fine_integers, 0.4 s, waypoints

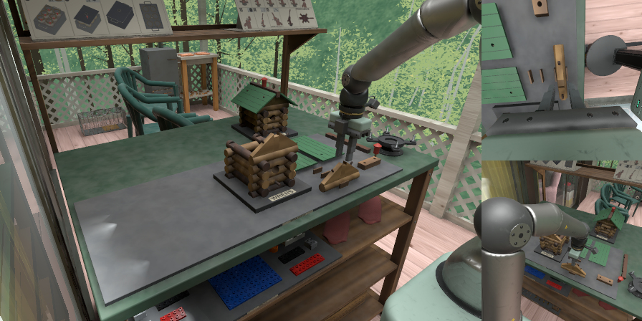R 465 -72 114, 0 0 -100, -100 0 0, 27. Camera -55 643 504, 75 -50 -44, -55 -83 0
46506,-7227,11383,-22155,22248,24,2658

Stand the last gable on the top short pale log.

46737,-7408,5839,-22253,22151,23,2658
